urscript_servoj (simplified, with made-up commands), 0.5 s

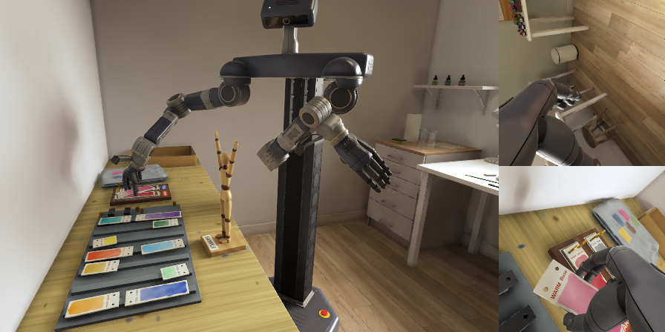R joints 83 76 -118 87 40 -82 125, 347 -553 81, -1 -3 -100, -22 -98 3, 51, tips 15 13 125, 24 80 126, 7 79 125, -10 41 62, -21 40 56. L joints -69 46 82 135 -95 -93 -35, 199 341 276, -70 29 -65, -58 -76 29, 96, tips 15 12 123, 21 -106 124, 4 -106 125, -13 -107 122, -28 -104 102. Torso joints 607. Base. Camera 1071 516 533, -80 -53 -27, -55 83 1
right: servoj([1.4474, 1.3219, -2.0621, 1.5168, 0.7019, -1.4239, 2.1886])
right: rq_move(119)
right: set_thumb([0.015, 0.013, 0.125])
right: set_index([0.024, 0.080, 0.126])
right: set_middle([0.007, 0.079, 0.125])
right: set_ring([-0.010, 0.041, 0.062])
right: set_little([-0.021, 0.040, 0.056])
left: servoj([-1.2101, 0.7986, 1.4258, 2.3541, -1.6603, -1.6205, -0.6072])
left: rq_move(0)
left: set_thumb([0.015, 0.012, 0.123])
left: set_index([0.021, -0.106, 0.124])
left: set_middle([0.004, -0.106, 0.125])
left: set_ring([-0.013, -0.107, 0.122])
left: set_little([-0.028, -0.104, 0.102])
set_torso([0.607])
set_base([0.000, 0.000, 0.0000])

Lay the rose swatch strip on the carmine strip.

right: servoj([1.4426, 1.2816, -1.9619, 1.1582, 0.8414, -1.4685, 2.2080])
right: rq_move(159)
right: set_thumb([0.016, 0.018, 0.124])
right: set_index([0.024, 0.078, 0.126])
right: set_middle([0.007, 0.078, 0.126])
left: servoj([-1.2097, 0.7972, 1.4294, 2.3537, -1.6566, -1.6195, -0.6070])
set_base([0.000, 0.000, 0.0003])
